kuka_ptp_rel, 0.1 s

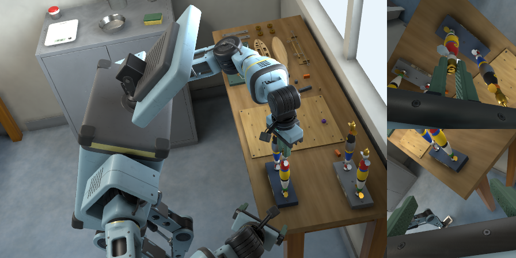R joints 66 87 -40 123 126 -53 -27, 419 -276 1071, 27 75 -60, 83 -50 -26, 110. L joints 129 -1 -92 68 106 -95 -79, 503 -61 1100, 0 1 -100, -52 85 1, 14. Torso joints 446. Base. Camera 392 -972 2126, -12 71 -70, 99 1 -15

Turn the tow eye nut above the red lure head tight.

R: PTP_REL {A1 0.19, A2 0.11, A3 0.17, A4 0.08, A5 0.12, A6 -0.08, A7 0.09}
L: PTP_REL {A1 0.10, A2 0.02, A3 0.37, A4 0.07, A5 -0.20, A6 -0.27, A7 -10.91}
L: GRIP(8.4)
SET_torso({t1 -1.1})
